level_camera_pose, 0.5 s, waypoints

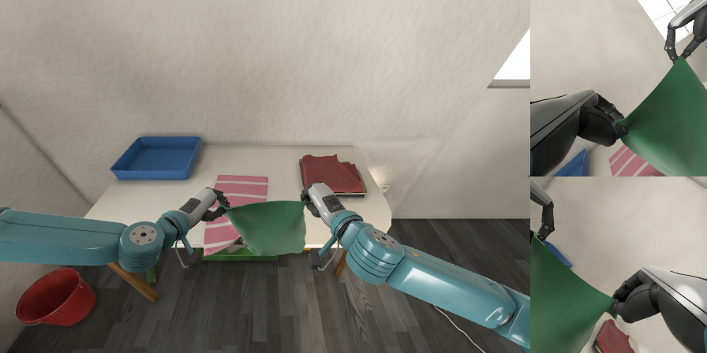R 112 407 349, -16 79 59, -21 -61 76, 0, tips 15 47 121, 21 55 126, 6 54 124. L -116 436 348, 34 82 46, -27 55 -79, 0, tips 17 -45 122, 22 -55 125, 6 -52 124. Base. Head 0 42. Camera 711, 0 67 74, 100 0 0
R528602337484579559479439576000t500500500i500500500m500500500 L471609337534582546473555421000t500500500i500500500m500500500 B500500500 E500500

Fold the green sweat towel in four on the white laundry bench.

R533606337489582557485442580000t506529482i498475486m499490494 L475607337512582556484557419000t503469482i497524487m500510495
